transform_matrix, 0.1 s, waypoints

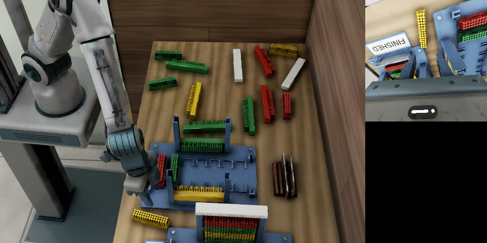R 424 -312 951, 18 -1 -98, 13 99 1, 43. Base. Camera 636 -889 1928, -13 65 -75, 99 15 -4
matrix: -0.976 0.126 0.180 0.424 0.125 0.992 -0.013 -0.312 -0.181 0.010 -0.984 0.951; gripper: 0.043
base: 0.000 0.000 0.000

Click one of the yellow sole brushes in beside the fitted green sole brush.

matrix: -0.970 0.146 0.195 0.414 0.144 0.989 -0.025 -0.318 -0.197 0.004 -0.980 0.882
